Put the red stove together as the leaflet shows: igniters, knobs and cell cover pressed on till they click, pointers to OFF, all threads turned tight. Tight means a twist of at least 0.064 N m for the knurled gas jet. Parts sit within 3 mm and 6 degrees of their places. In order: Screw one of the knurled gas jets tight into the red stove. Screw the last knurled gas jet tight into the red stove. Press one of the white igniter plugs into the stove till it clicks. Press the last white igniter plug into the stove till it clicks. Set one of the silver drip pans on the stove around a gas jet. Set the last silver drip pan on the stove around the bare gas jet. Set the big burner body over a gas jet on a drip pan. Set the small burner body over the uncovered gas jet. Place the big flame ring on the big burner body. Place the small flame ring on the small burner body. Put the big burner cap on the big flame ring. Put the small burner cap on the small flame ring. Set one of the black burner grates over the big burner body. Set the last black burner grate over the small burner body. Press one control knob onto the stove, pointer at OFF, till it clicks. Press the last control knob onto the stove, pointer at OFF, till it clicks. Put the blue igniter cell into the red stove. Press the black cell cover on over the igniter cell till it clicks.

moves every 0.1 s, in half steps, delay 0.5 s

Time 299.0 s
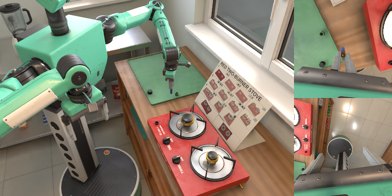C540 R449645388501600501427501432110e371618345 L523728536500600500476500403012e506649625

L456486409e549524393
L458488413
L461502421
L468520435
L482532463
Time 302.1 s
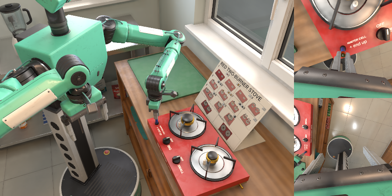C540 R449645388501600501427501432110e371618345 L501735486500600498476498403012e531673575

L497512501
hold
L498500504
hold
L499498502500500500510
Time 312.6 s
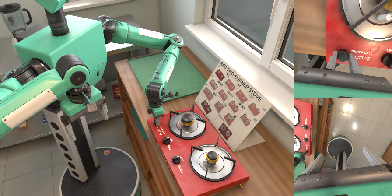C540 R449645388501600501427501432110e371618345 L501745486500600500527500404031e529678574

L499498502
hold
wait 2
L499498502500500500510
hold
hold
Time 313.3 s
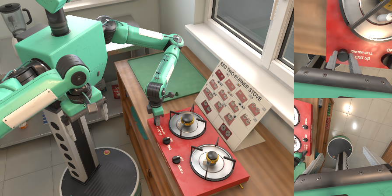C540 R449645388501600501427501432110e371618345 L501745486500600500527500404031e529678574

hold
L497490503
L499464502
L503436499500500500536
L507410494
L513400486e521454483
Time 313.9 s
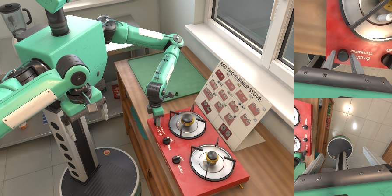C540 R449645388501600501427501432110e371618345 L501745486500600500527500404041e529678574

L522402475e523450473
L526416472
L522438477
L513460486
L504482495
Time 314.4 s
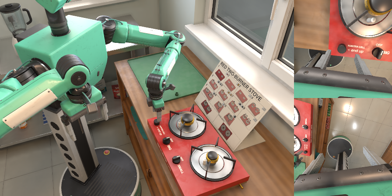C540 R449645388501600501427501432110e371618345 L502729485500600500527500404076e531673574

hold
hold
hold
hold
hold
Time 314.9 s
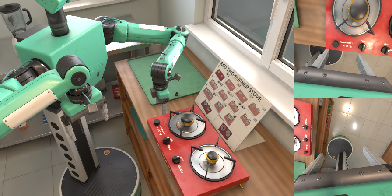C540 R449645388501600501427501432110e371618345 L508712479500600500527500404077e535663568

hold
hold
hold
L499498502
hold
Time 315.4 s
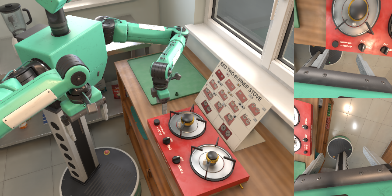C540 R449645388501600501427501432110e371618345 L508712479500600500527500404077e535663568

hold
hold
hold
hold
hold
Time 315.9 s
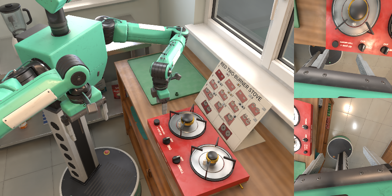C540 R449645388501600501427501432110e371618345 L508712479500600500527500404077e535663568

done
